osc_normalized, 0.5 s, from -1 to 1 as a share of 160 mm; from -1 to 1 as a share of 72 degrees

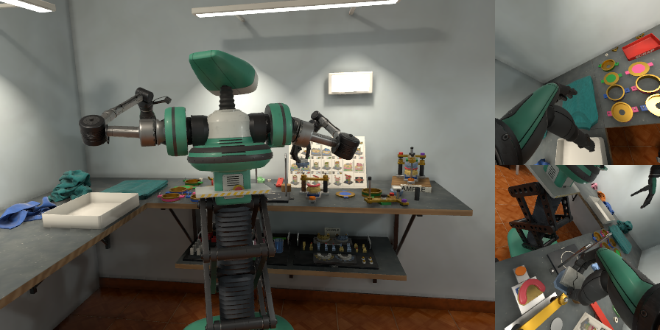R 326 -388 194, 0 0 -100, -19 98 0, 33, tips 16 21 124, 24 69 125, 7 69 125, -10 43 56, -22 42 51. L 398 332 336, 0 1 -100, -100 -1 0, 96, tips 15 12 123, 21 -106 124, 4 -106 125, -13 -107 122, -28 -104 102. Base. Camera -1461 141 523, 97 -14 -19, -15 -99 -3

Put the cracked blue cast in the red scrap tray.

[0.511, 0.436, -0.006, 0.000, 0.005, -0.324, 0.62, 0.000, 0.000, 0.000, 0.000, 0.000, 0.000, 0.000, 0.000, 0.000, 0.000, 0.000, 0.000, 0.000, 0.000, 0.000, 0.000, 0.000, 0.000, 0.000, 0.000, 0.000, -1.00, 0.000, 0.000, 0.000, 0.000, 0.000, 0.000, 0.000, 0.000, 0.000, 0.000, 0.000, 0.000, 0.000, 0.000, 0.000, 0.000, 0.000, 0.000]
